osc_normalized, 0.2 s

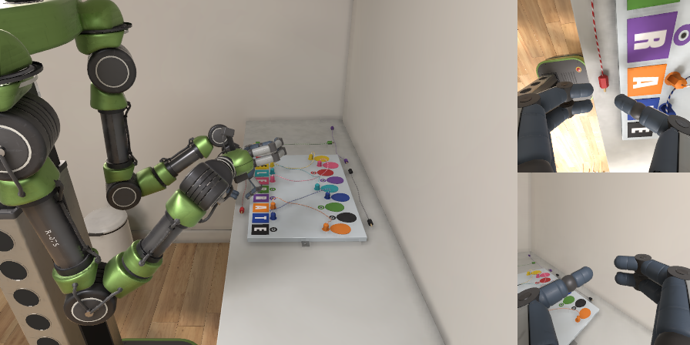R 518 36 1245, 82 55 13, 49 -81 32, 25, tips 0 -22 129, 12 21 130, -12 21 131. L 401 299 916, -3 -5 -100, 98 -22 -1, 25, tips 0 22 130, 12 -20 130, -12 -20 131. Base. Camera 500 -774 1629, -3 87 -50, 100 2 -3

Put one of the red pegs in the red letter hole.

[0.000, 0.000, 0.000, 0.000, 0.000, 0.000, 0.60, 0.000, 0.000, 0.000, 0.000, 0.000, 0.000, 0.000, 0.000, 0.000, -0.002, 0.013, -0.148, -0.001, 0.002, -0.042, 0.59, 0.000, 0.000, 0.000, 0.000, 0.000, 0.000, 0.000, 0.000, 0.000, 0.000, 0.000, 0.000]
